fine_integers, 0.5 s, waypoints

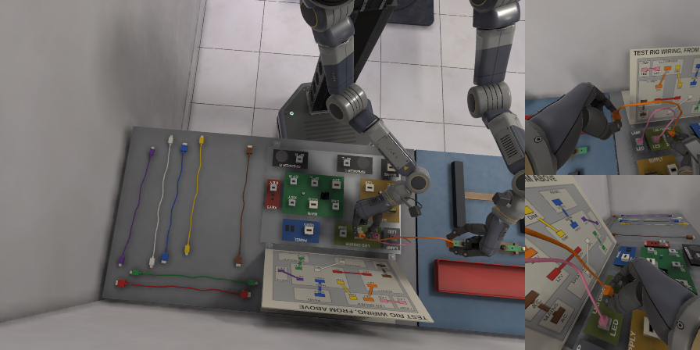R 606 -113 63, 65 -18 -73, -21 -98 5, 9, tips 15 29 124, 16 61 126, 6 45 63, -10 43 56, -22 42 51. L 672 83 218, -2 -59 -81, -100 3 0, 8, tips 16 -30 124, 15 -61 126, 7 -45 63, -10 -43 56, -22 -42 51. Base. Camera 662 -440 1206, -24 4 -97, 12 99 1
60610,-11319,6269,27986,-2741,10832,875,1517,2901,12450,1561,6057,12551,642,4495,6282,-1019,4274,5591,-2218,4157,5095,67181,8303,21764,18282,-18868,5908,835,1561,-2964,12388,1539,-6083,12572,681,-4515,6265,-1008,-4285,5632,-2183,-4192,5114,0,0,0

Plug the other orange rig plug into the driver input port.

60716,-11170,5472,28145,-2516,11019,0,1615,3721,12273,1680,5265,12311,637,4495,6270,-1046,4259,5614,-2187,4155,5091,67164,8285,21788,18288,-18865,5910,0,1624,-3864,12174,1678,-5076,12279,677,-4515,6252,-1018,-4285,5662,-2163,-4197,5139,-3,5,4
